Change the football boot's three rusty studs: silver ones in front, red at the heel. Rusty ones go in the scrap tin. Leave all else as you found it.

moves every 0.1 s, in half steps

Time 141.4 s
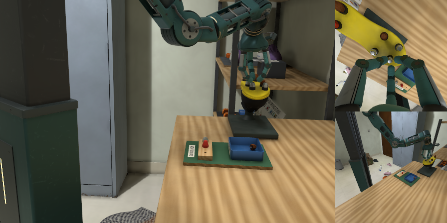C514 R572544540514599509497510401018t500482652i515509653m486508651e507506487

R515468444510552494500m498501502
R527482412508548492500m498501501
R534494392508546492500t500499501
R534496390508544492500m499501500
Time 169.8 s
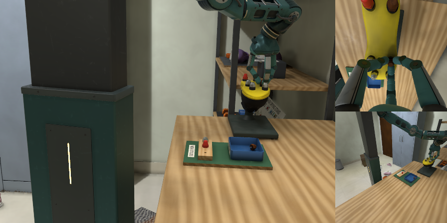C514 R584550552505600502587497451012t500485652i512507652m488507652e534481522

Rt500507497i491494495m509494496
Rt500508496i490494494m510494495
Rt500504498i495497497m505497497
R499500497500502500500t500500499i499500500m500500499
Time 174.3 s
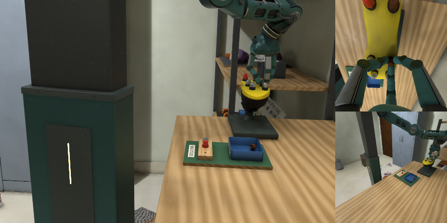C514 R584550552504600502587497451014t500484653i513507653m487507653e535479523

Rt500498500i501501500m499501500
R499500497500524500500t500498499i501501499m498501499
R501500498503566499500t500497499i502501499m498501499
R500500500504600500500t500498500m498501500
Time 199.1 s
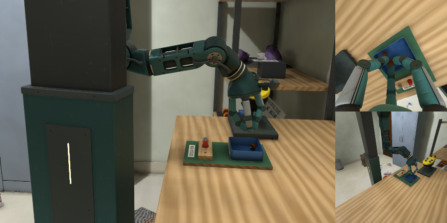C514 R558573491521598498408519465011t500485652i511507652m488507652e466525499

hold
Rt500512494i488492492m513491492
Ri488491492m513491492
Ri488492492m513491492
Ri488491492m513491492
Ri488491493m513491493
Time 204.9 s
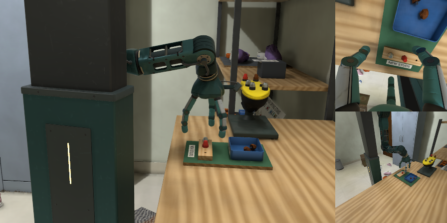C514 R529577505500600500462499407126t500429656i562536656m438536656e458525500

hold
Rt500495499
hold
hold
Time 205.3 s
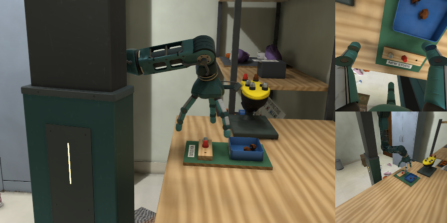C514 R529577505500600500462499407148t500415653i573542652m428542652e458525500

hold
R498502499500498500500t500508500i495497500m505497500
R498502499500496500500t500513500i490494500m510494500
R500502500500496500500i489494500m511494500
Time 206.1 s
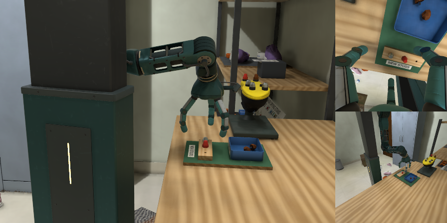C514 R529578505500600500466499406113t500432653i555532653m445532653e459525500

R500502500500494500500t500506500i490494500m510494500
Rt500508500i490494500m510494500
R500502500500496500500t500509500i490494500m510494500
R500502500500496500500t500509500i490494497m510494496
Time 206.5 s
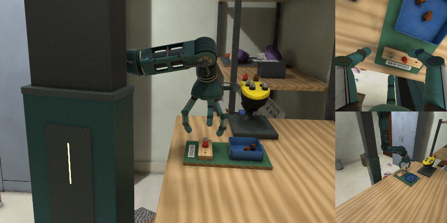C514 R529578505500600499469499405090t500441653i544525652m457525653e459525500

R500502500500494500500t500509499i490494492m510494491
Rt500508499i490494488m510494487
R500502500501496498500t500510500i489494487m511494488
R500502500500496500500t500512493i490494491m510494492
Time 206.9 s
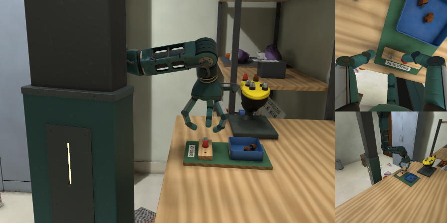C514 R529579505500600500472500404062t500452652i530517641m470517640e460525500

R499502502500494500500t500512490i491495495m510494496
Rt500511486i492495498m508495498
R500502500500496500500t500511490i495497500
R500502500500496500500t500510494i496498500m504498500
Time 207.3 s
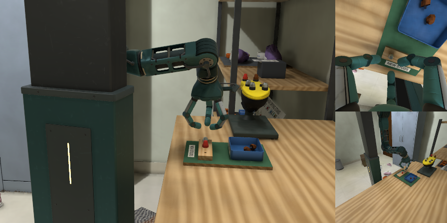C514 R529579505500600500476500403036t500467639i520512636m480511636e460525500

R500502500500496500500t500508498i497498500
R500502500500496500500t500506499
R500504500500496500500t500505500
R500514500t500502500
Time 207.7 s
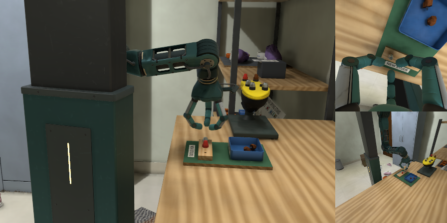C514 R529580505500600500479500402026t500476636i518510636m482510636e460525500

R500526500500498500500t500503499i497498498m503498498
R500532500t500502500i500500501m501500500
R498532499t500502499i498499499m502499499
R500528500t500501501i501501501m499501501
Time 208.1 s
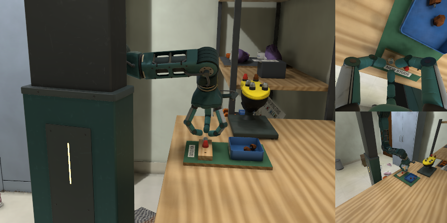C514 R529586505500600500479500402022t500479636i516509636m484509636e461525500

R500524500t500501500
R500522500
R498518499
R500510500
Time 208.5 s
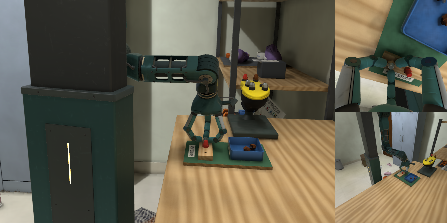C514 R529590505500600500479500402023t500480636i517510636m483510636e461525500

R500504500
hold
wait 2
Rt500505500i496498500m504498500
hold
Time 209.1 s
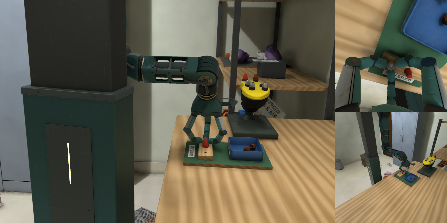C514 R529591505500600500479500402019t500482636i516509637m484509637e461525500

Rt500505500i496498500m504497500
Rt500504500i496497500m504497500
Rt500499500i499500500m504497500
Rt500500499i498499499m501499499
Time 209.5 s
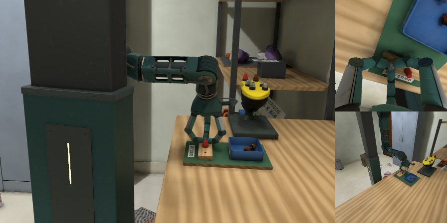C514 R529591505500600500479500402014t500484637i514508637m488507637e461525500

Rt500502497i496497496m504498496
Rt500506496i493496494m506496494
R502490501i492495495m507496495
R500470500i493496496
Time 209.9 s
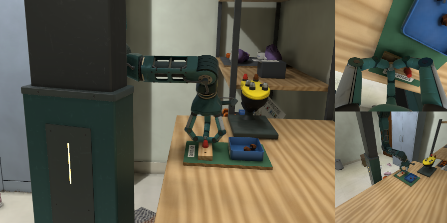C514 R529589505500600500479500402012t500485635i513507636m488507635e461525500

R501448503501500498500
R504434504502500496500
R514420512503498490500
R526406520504496484500
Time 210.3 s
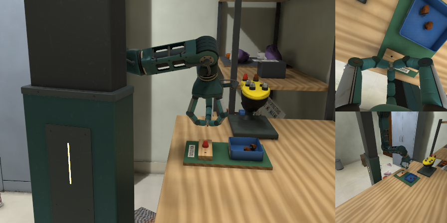C514 R531575507505600501480502402012t500485635i513507636m488507636e460525500

R531398527505496478500
R534396531505496476500
R534398531505496476500
R537396530505496478500
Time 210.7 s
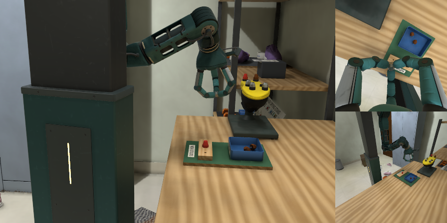C514 R539553513522597505484508402012t500485635i513507636m488507636e462525500

R543406535504492479500
R554424545501486485500
R564448555497478492500
R570474560494474499500
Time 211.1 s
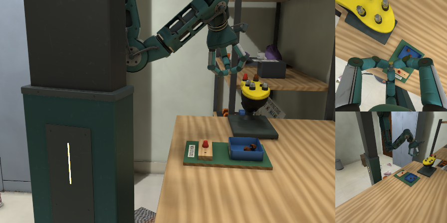C514 R550539523530595507496509400012t500485635i513507636m488507636e475524499

R573492564492472503500
R571500563493472505500
R572502561492470507500
R570502560494470508500
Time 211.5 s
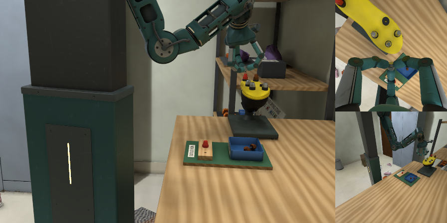C514 R565539536524597507516503401012t500485635i513507636m488507636e495518504

R570502560495470506500
R570504562495470506500t500504498i493495495m506496496
R569508559494470508500
R562518551491470513500
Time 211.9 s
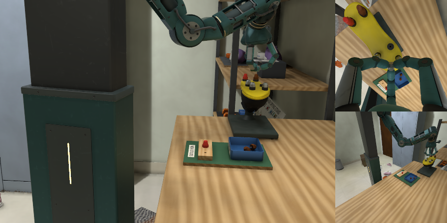C514 R579541548516598506537500407012t500485635i513507636m488507636e513507512

R548528542490472520500
R528534525489478521500
R511534510489484521500i494495495m506496496
R500524500495492515500i494495495m506496496
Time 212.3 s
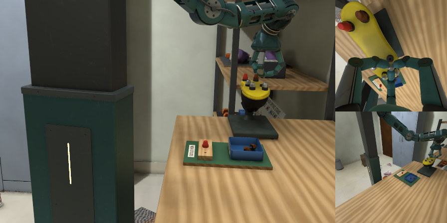C514 R584547552501600500550500414012t500485635i513507636m488507636e528492518

R496510498i494495495m506496496
R496504498500500500500i494495495m506496496
Ri494495495m506496496
Ri494495495m506495496
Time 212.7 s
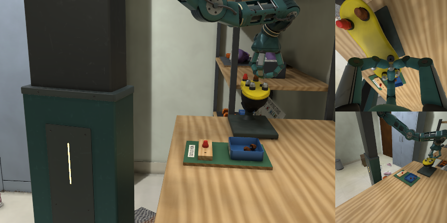C514 R584548552500600500551500414012t500485635i513507636m488507636e529490519

Ri494495495m506495496
Ri494495495m506495496
Ri494495495m506495496
R498502499i493494495m506495495
R497510501i493494495m506495495
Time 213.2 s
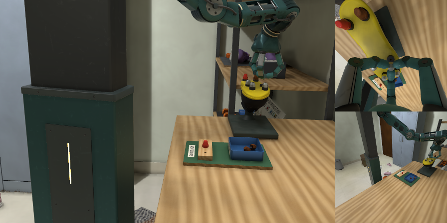C514 R584548552500600500551500414012t500485635i512507636m488507636e529490519

R499520502i493494495m506495495
R499522502t500505497i493494494m506495495
R499518502i493494494m506495495
R500514500i493494494m506495495
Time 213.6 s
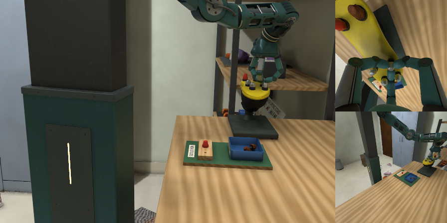C514 R583552552500600500551500414012t500485635i512507636m488507636e529490519

R500510500500504500500i493494495m506495495
R500504500500520500500i493494495m507495495
R499502502500542500500i493494495m507494495
R500502500500562500500i493494495m507494495
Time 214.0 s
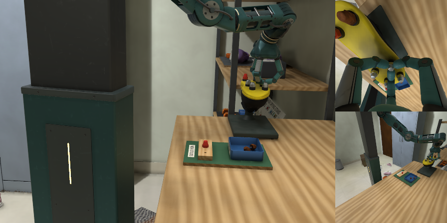C514 R583553552500600500533500406012t500486635i512507636m488507636e527493518

R500502500500576500500i493494495m507494495
R502502501500584500500i493494495m507494495
R501502503500578500500i493494495m507494495
R501502503500548500500i493494495m507494495
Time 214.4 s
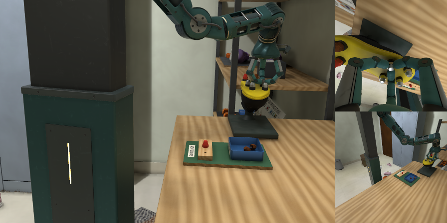C514 R583553552500600500480500402012t500486635i512507636m488507636e518502516

Ri493494495m507494495
Ri493494495m507494495
Ri493494495m507494495
Rt500503498i495495496m505496496
R502500501t500501499i498499499m502499499
R502500501500496500500t500499500i501500500m499500500
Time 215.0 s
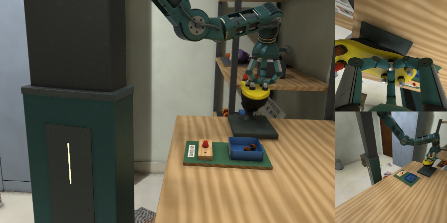C514 R583553552500600500477500403012t500485635i513507636m488507636e517503516

R502498501t500498500i501501500m499501500
R500492500t500498500i502501500m498501500
R501472498t500497500i502501500m498501500
R501450498500502500500i502501500m498501500
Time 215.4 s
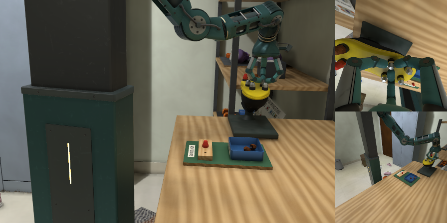C514 R583551552500600500478500402017t500483635i515508636m486508636e517503516

R501438498t500498500i502501500m497502500
R498442499500502500500i502501500
R500464500t500499501
Rt500499501
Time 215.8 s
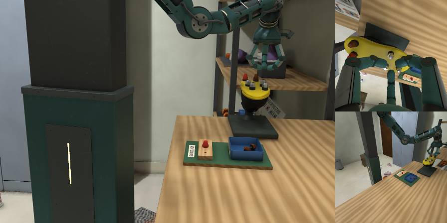C514 R584540552500600500477500403022t500481636i517510636m483510636e519501517

hold
hold
Rt500499501i501501501m499500501
R498500499t500491508i508505508m492504508
Rt500470517i526515517m474515517
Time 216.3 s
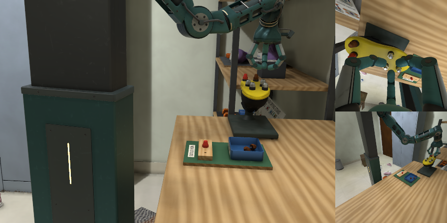C514 R584540552500600500477500403027t500478639i519511638m481511638e519501517

Rt500454516i543525517m457525517
Rt500448508i543525509m457525509
Rt500462500i534519500m466519500
hold
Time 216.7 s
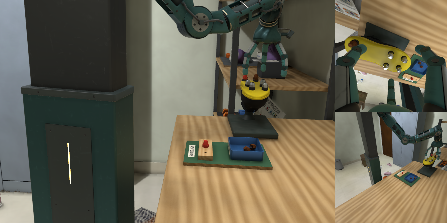C514 R584540552500600500477500403135t500423654i565538655m435538655e519501517

hold
hold
hold
R500500500500490500500t500510500i496498500m504498500
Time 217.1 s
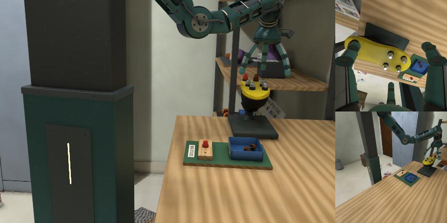C514 R584540552500600500477500403148t500415653i573542653m427542653e519501517

R500500500501482498500t500513500i491495500m509495500
R500500500501476498500i490494500m510494500
R500502500501476498500t500507499i491495499m509495499
R499502502500476500500t500505499i491495499m509495499
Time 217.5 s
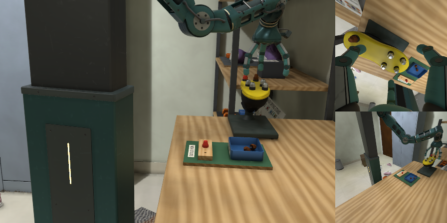C514 R584540552501600500492501400127t500429653i562536653m438536653e520500516

R499500502498476499500t500505500i491495500m509495500
R499500502498476499500t500505500i490494500m510494500
R500502500501476498500t500507500i489494500m511494500
R500502500501476498500t500508500i490494500m510494500
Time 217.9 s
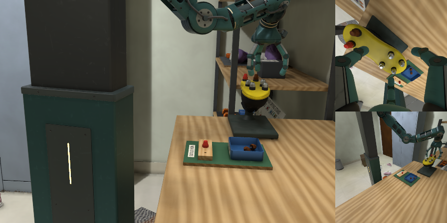C514 R583541552502600500509500400104t500436652i551529652m449529652e522498517

R500500500501476498500t500508500i490494500m510494500
R500500500500476500500t500508500i489494500m511494500
R500502500500476500500t500508500i490494500m510494500
R500502500501476498500t500508500i490494500m510494500
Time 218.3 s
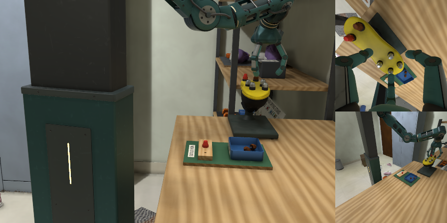C514 R584541552502600501526500403079t500446652i539522652m461522652e524496517

R500502500499476497500t500509500i490494500m510494500
R500500500499478497500t500512500i490494500m510494500
R499500502500476500500t500512500i489494500m510494500
R500500500500476500500t500512500i489494500m510494500
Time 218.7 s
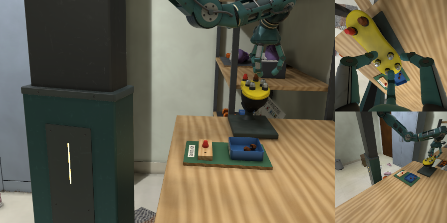C514 R584541552504600501542500409053t500459653i527516653m473516653e526494518

R500502500500476500500t500512500i490494500m510494500
R498502499501476498500t500512500i495497500m505497500
R500500500501476498500t500512500i496498500m504498500
R500500500499476497500t500501499i497498499m503499499
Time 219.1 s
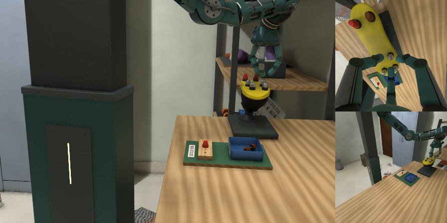C514 R584542552504600502557499418030t500473653i519511653m481511653e528491518

R500502500498476499500t500503498i492496497m508495497
R500512500498474499500t500504500i499500500m501499500
R500522500500472500500t500503501
R497526501500472500500t500502501
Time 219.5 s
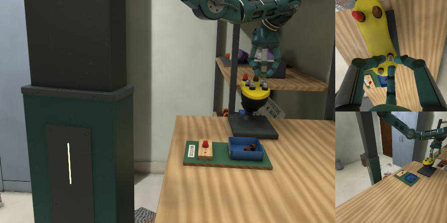C514 R584544552504600502571499430022t500477652i515509652m484509652e530488520

R500520500498474499500i499500500m501499500
R500516500498476499500t500505498i493496497m507496497
R500512500498478499500t500501500i499500500m501500500
R500512500498478499500t500502501i503501501m497502501
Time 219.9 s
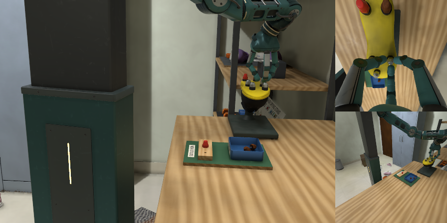C514 R584548552504600502582498443016t500480651i513507651m487507651e533483521

R500510500498482499500t500500501m495503502
R500506500500488500500
R500502500
hold
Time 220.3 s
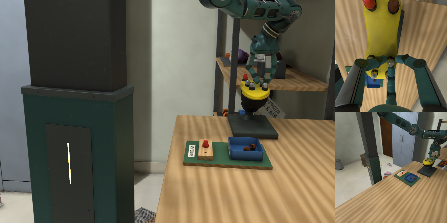C514 R584549552505600502587497451023t500480652i517510653m483510653e535480523

hold
R498500499500502500500t500505500i495497500m505497500
R498502499500504500500
R500502500500504500500t500505500
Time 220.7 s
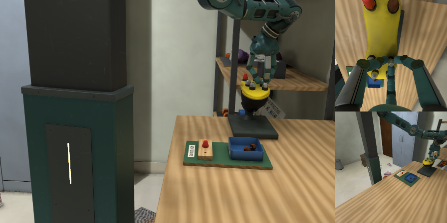C514 R583549552504600502586497450016t500484653i514508653m486508653e534481522

R502500501500512500500t500505500i495497500m505497500
R502500501502548501500t500502499i496498498m504498498
R501502498504588502500t500506497i492495495m509495495
R499502497505612503500t500510494i488493492m514492491
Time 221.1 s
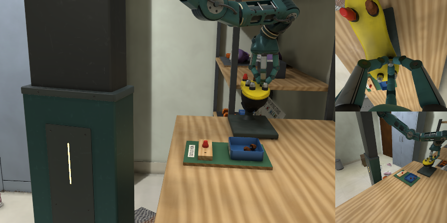C514 R584550552504600502559499419012t500484653i512507652m487507653e530489519

R498500499506616501500t500512494i488493492m514492491
R499500502506616501500i488493493m513492492
R499500502506616501500
R499500502505616503500i489493494
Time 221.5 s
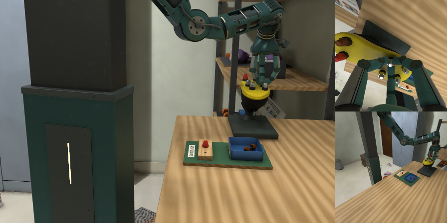C514 R584550552505600502481503402011t500485652i511506652m488507652e517503515

R499500502505616503500
R499500502505616503500
R499498502506610501500
R501498503504570500500
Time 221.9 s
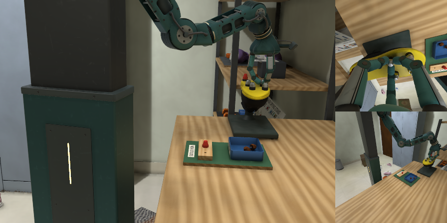C514 R583550552504600502418505443011t500485652i511507652m488507652e508510517

R501498503501528498500
hold
R502498501500500500500
Rt500508496i491495495m510493494
R502498501500498500500t500503499i497498499m503498499
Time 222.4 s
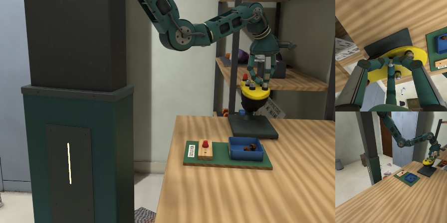C514 R583550552505600502415505448011t500485652i511507652m488507652e507510518

R502498501500496500500t500499500i501500500m499500500
Rt500499500i501501500
R502498501499488502500t500498500i501501500m499501500
R500500500497452501500t500497499i502501499m499501499
